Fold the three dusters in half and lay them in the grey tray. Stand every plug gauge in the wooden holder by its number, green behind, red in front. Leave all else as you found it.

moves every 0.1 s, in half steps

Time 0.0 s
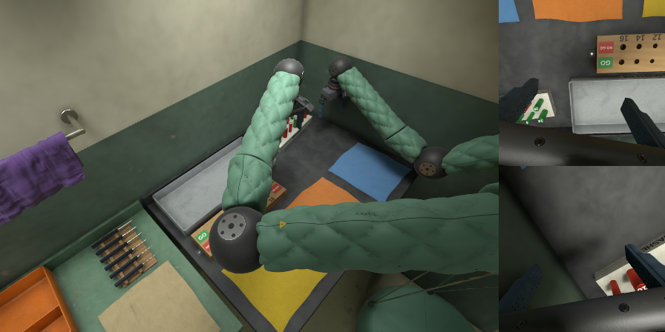C547 R592684499500600500412500452110e664675405 L529649423500600500412500452110e498608301

R503496499 L503496499
R503492499 L503492499
R503480499e494474508 L503480499e502488508
R504464498e494458508 L504464498e502472508
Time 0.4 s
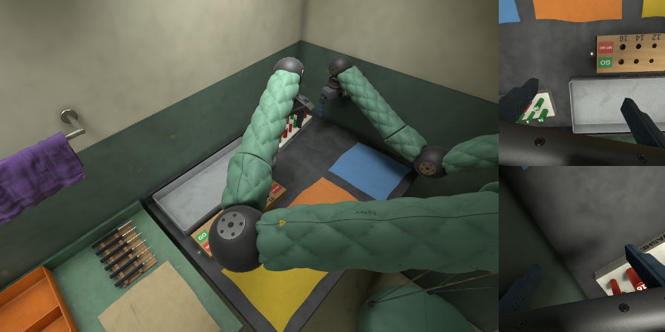C547 R592683499500600500412500452110e664674405 L529648423500600500412500452110e498607301

R502448497e494444508 L504446498e502458508
R504440498e492442512 L504438498e502458511
R503444499e492444512 L503444499e502460511
R502452501e493446510 L503452499e502462511
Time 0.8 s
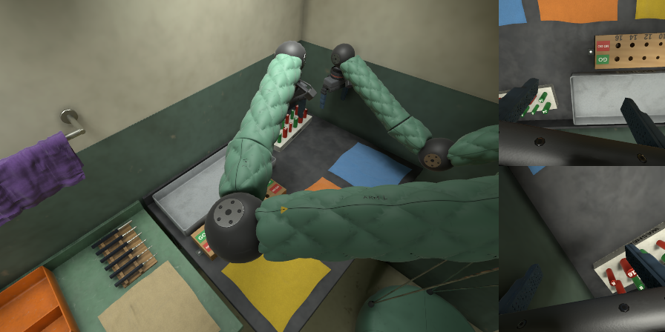C547 R592671499500600500412500452110e663664405 L529636422500600500412500452110e498597301

R501458498e494448508 L503458499e503464509
R503456499e494448508 L503456499e503462509
R503454499e494448508 L503456499e503462509
R503454499e496448509 L504454498e503462509
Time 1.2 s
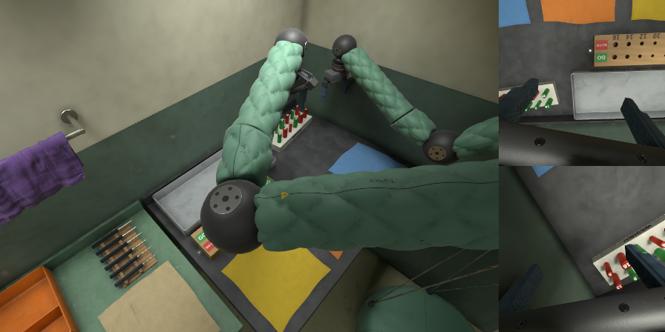C547 R592663499500600500412500452110e664656405 L529627423500600500412500452110e498588301

R504462498e497448508 L504462498e503466509
R504480498e498462506 L504478498e503478509
hold
L503498499
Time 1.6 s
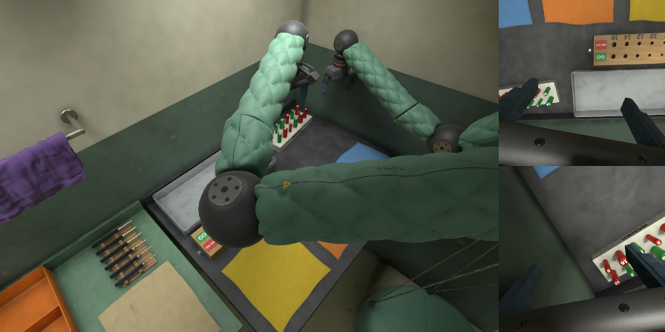C547 R592659498500600500412500452110e664650404 L530624422500600500412500452110e498583301

hold
hold
hold
B500502501
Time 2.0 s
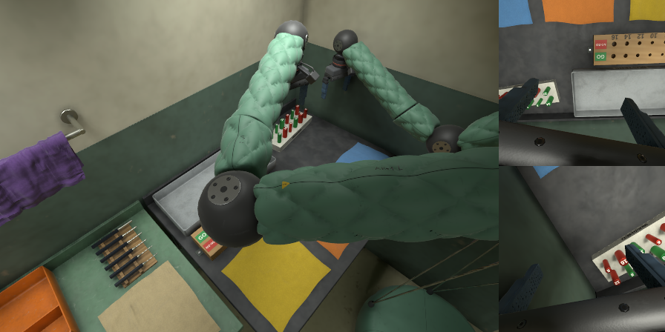C547 R592659499500600500412500452110e664650404 L529624423500600500412500452110e498583301

B501507504
B501514507
B502520510
B502526513
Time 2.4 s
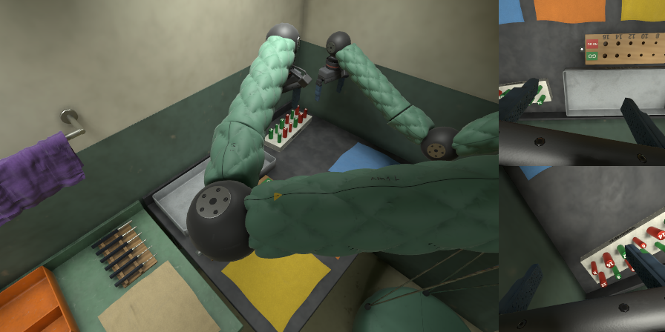C547 R582659494500600500414500450110e657650402 L521624416500600500414500450110e493583295

B503532516
R503496500 B503538519
B504542522
B504544523
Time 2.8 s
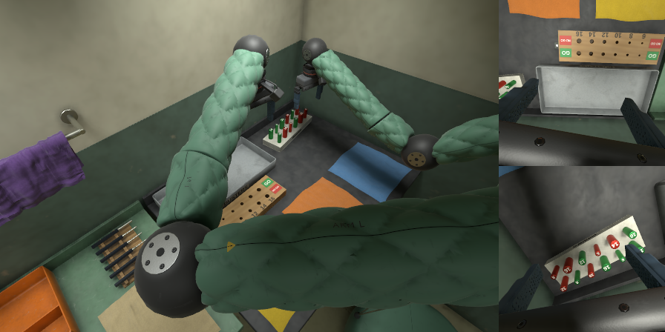C547 R560659483500600500416500446110e639650394 L503624402500600500416500446110e481583278

B504547525
B504549526
B504549526
B504550526
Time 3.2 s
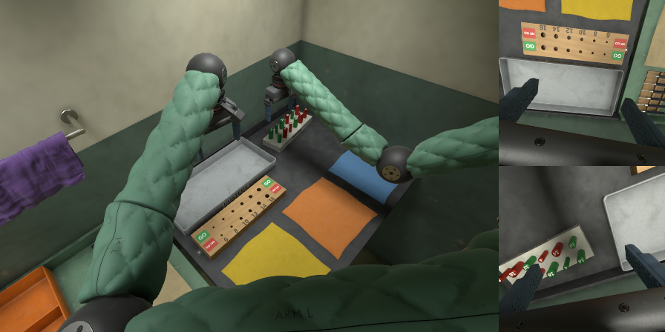C547 R525659462500600500421500439110e614650382 L475624377500600500421500439110e465583255

B503548524
B503546523
B504542522
B504538520
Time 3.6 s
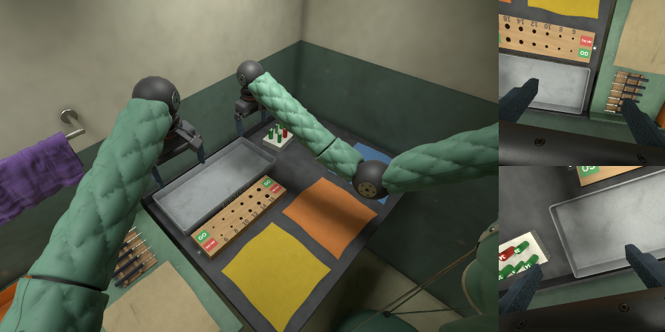C547 R498659443500600500425500434110e592650368 L454624355500600500425500434110e451583232

B503533517
B502529515
B502523512
B501515508
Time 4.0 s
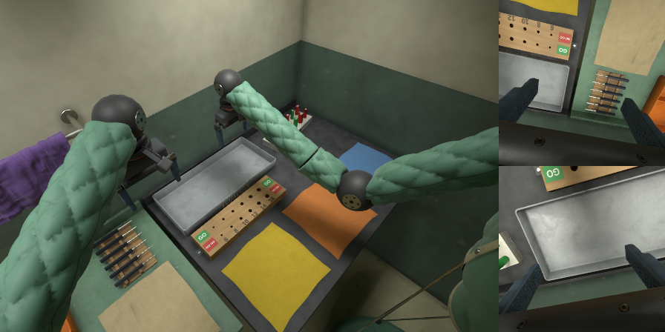C547 R483659431501600500428501431110e578650359 L442624341500600500428500431110e443583217

B501509505
hold
hold
hold
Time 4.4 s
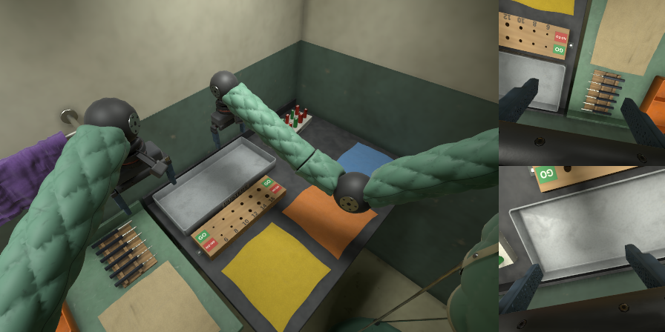C547 R481659429500600500428500431110e576650357 L441624340500600500428500431110e442583214

hold
hold
R502496496
R506498500
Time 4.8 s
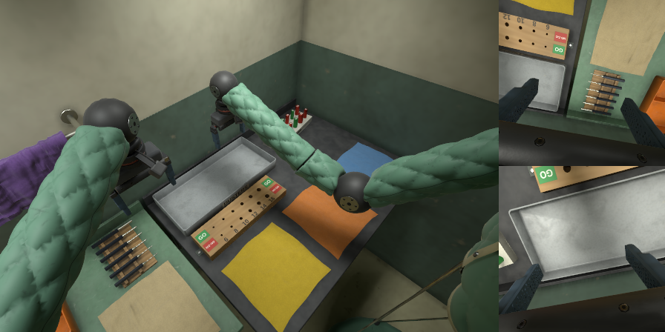C547 R481659429500600500428500431110e575650357 L440624339500600500428500431110e442583214

R514504507500504500500
R523512514498508501500
R535522520498512501500e517508517
R546530526498516504500e528516521
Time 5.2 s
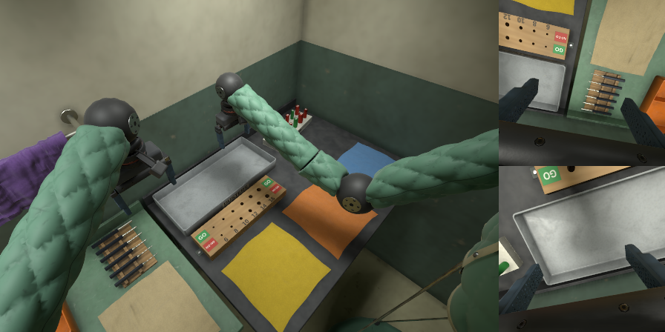C547 R486663432500600499424500435110e578652358 L441624340500600500428500431110e442583214

R558538534498522504500e540522521
R570544538498526504500e545524519
R583550542497530503500e555530521
R595552545498532504500e566534522
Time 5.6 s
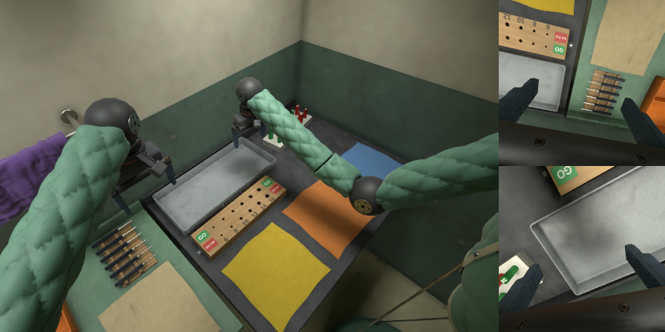C547 R501673440497600498413496451110e589659360 L441624340500600500428500431110e442583214

R603554546498534504500e575536523
R614556550500538503500e585536522
R628556551500542503500e595538521
R634552548501544504500e601536519
